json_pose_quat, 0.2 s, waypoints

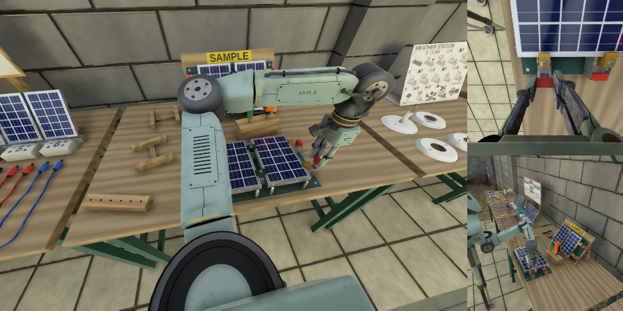R 511 -367 943, 0 0 -100, 100 -2 0, 29. Base. Head -11 49. Camera 233 -16 1341, 65 -13 -75, -20 -98 0
{"arm": {"position": [0.511, -0.367, 0.943], "rotation": [0.002, -0.713, -0.702, 0.000], "gripper": 0.029}, "base": [0.000, 0.000, 0.000], "head": [-0.199, 0.849]}

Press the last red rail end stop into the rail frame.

{"arm": {"position": [0.510, -0.368, 0.935], "rotation": [0.001, -0.710, -0.704, 0.002], "gripper": 0.019}}
